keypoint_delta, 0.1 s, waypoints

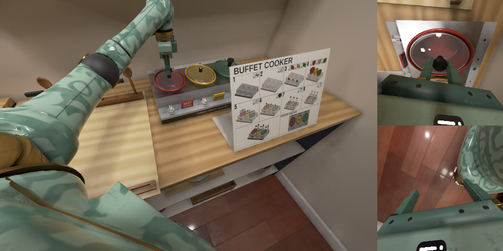R 277 902 -244, -13 97 -22, -87 0 49, 110. L -91 300 576, 0 100 0, -13 0 99, 32. Base. Head 30 50. Camera 1309, 0 77 64, 100 0 0

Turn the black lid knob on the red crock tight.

R499501500500500501500500501 L500506500499500511503500487 B500500500 E497500
